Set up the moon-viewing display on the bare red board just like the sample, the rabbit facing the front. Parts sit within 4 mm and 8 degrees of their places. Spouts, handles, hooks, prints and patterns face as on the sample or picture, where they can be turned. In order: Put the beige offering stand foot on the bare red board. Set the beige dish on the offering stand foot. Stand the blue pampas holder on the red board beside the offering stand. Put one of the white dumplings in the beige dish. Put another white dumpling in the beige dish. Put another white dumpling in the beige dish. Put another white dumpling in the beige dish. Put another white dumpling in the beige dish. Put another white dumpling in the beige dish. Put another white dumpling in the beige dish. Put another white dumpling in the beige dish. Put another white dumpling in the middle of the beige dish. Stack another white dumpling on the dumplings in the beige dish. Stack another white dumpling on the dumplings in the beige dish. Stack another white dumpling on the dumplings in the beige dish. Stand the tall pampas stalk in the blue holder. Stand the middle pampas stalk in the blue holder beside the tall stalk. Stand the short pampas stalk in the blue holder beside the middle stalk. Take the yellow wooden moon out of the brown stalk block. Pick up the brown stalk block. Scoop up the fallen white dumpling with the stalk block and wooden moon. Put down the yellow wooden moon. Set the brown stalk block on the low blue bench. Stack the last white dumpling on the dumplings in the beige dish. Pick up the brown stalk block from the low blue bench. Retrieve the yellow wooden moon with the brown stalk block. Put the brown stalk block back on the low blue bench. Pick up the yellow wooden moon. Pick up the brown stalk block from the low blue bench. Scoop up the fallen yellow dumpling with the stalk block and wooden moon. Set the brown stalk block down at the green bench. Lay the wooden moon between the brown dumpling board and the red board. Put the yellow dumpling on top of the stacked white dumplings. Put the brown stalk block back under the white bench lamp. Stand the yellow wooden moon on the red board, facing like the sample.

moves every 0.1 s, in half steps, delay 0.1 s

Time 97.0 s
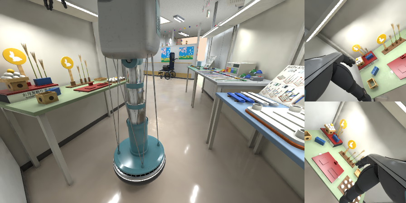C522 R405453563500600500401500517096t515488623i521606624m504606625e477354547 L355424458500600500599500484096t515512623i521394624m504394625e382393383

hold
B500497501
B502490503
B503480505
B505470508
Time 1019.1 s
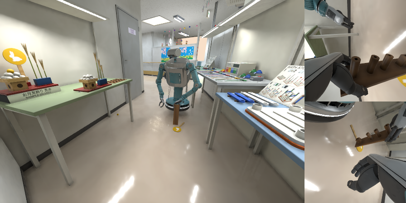C522 R533696687447583485566529431024t515527624i521566625m504566626e527603764 L595682638486565425598500482071t515496625i521407625m505412626e665595641

L498518491
L498518491
L497516493
L497514495
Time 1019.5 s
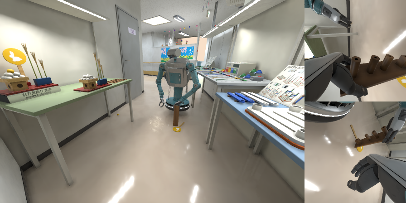C522 R533696687447583485566529431024t515527624i521566625m504566626e527603764 L594686636486565425598500482071t515496625i521407625m505412626e663596643

L501508496
hold
hold
hold
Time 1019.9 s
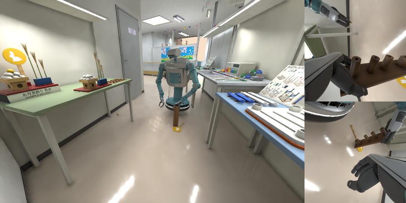C522 R533696687447583485566529431024t515527624i521566625m504566626e527603764 L594688635486565425598500482071t515496625i521407625m505412626e662597643

B502500500
B506502500
B508503500
B506502501
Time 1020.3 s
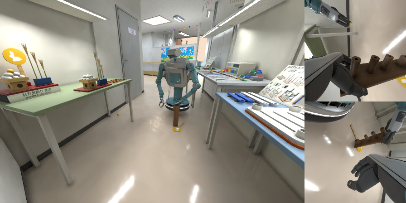C522 R532696685447583485566529431024t515527624i521566625m504566626e527603763 L594688634486565425598500482071t515496625i521407625m505412626e661597642

Lt502476499 B507496506
B513488515
B523480527
B533473537
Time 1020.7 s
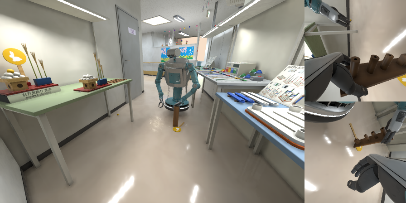C522 R529696680448583483568529433024t515527624i521566625m504566626e523603758 L592688631489565425599500485071t516496625i521407625m505412626e660597641

B540468545
B545464551
B549461554
B550461555
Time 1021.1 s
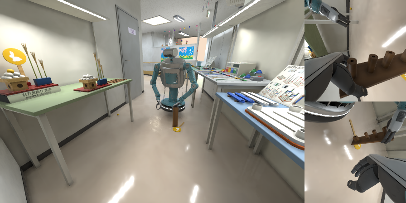C522 R518696660451583476577529444024t515527624i521566625m504566626e502603739 L587688620500565424600500499071t514496625i521408625m505412626e653597640

B548462554
Lt505475499i499521500m500504499 B544465550
B538469543
L500500500 B531475535
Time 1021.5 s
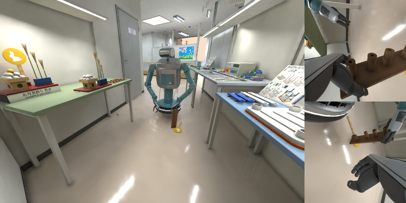C522 R508696636455584468585529457024t515527624i521566625m504566626e480603710 L583688608512565425599500515072t516497625i521408625m505412626e645597638

B523482526
B513490515
Lt501475498m500503499
hold
